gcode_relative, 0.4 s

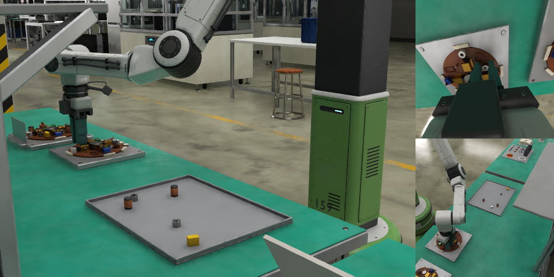R 660 -347 43, 0 0 -100, -2 -100 0, 19. Base. Camera 1264 1003 411, -60 -76 -25, -78 62 -1

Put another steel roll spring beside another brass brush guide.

G91 G1 X9.4 Y47.3 Z41.1 A0.2 B0.2 C3.1 S25.7
